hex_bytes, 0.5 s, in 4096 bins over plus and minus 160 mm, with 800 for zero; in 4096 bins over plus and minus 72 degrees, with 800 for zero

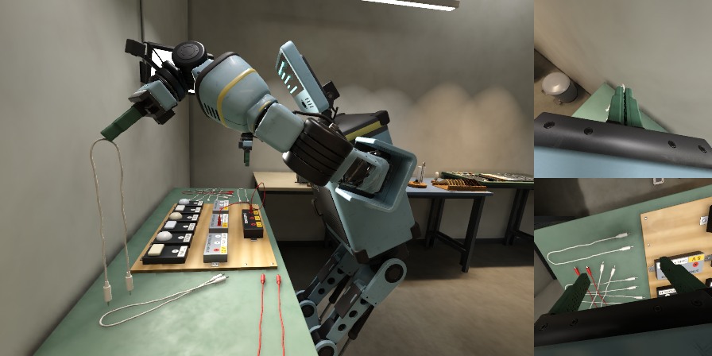R -103 224 1430, 0 100 0, 14 0 -99, 110. L -283 34 481, -61 66 -43, -59 -1 81, 1. Base. Camera 443, 1 21 98, 100 -5 0

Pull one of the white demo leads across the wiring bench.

800800800800800800000800800800800800800FFF800800800
